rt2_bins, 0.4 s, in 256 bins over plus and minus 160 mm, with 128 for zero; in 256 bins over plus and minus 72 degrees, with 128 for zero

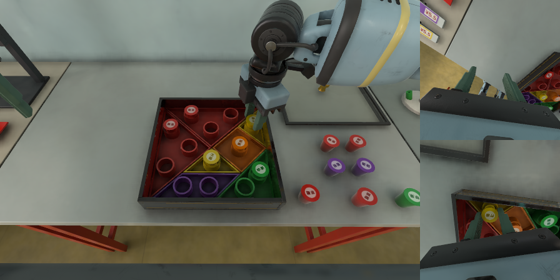R 533 -105 51, 0 0 -100, -94 -35 0, 35. L 429 342 177, 0 -1 -100, 42 -91 1, 60. Base. Head 0 55. Camera 211 0 419, 58 0 -82, 0 -100 0

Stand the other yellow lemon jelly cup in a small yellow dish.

0 128 128 126 128 128 128 140 128 128 128 128 128 128 116 128 128 128 128 128
